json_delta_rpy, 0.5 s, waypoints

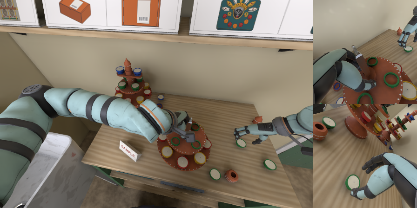R 438 -347 816, 0 0 -100, 34 94 0, 49, tips 13 9 104, 18 70 105, 3 71 105. L 404 -83 922, -14 -42 -90, -96 30 1, 27, tips 13 -19 104, 17 -59 105, 3 -59 105. Base. Camera 194 3 1289, 67 5 -74, 6 -100 -1

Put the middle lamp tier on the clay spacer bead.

{"right": {"position": {"x": -0.3, "y": 0.2, "z": 0.2}, "thumb": {"thumb_x": 0.0, "thumb_y": -0.1, "thumb_z": 0.0}, "index": {"index_x": 0.0, "index_y": 0.2, "index_z": 0.0}, "middle": {"middle_x": 0.1, "middle_y": 0.1, "middle_z": 0.1}}, "left": {"position": {"x": 0.0, "y": 0.1, "z": -0.5}, "rotation": {"roll": 0.0, "pitch": 0.1, "yaw": 0.0}, "grip": 0.45, "thumb": {"thumb_x": 0.0, "thumb_y": 5.4, "thumb_z": 0.1}, "index": {"index_x": 0.4, "index_y": -6.1, "index_z": 0.2}, "middle": {"middle_x": -0.2, "middle_y": -5.2, "middle_z": 0.0}}, "base": {"forward": 0.0, "left": 0.1, "turn_left": 0.0}}
